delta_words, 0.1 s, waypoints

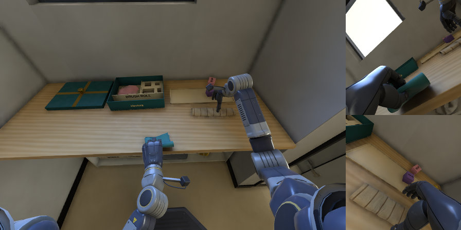R 239 494 532, 0 100 0, 2 0 100, 83, tips 15 -2 125, 21 96 125, 4 96 125, -13 97 121, -28 97 106. L -66 524 284, -7 77 64, 8 64 -76, 0, tips 15 -41 123, 21 -57 125, 4 -55 125, -13 -53 122, -28 -53 109. Base. Camera 1415, 0 74 67, 100 0 0

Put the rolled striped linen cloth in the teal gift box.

R right 1 down 12 away 2 tipaway 0 open 1t500500500i500500500m500500500r500501500l500500500 L left 11 up 24 away 16 tipaway 0t502483493i499509496m500506497r500501500l500500500 B500501500
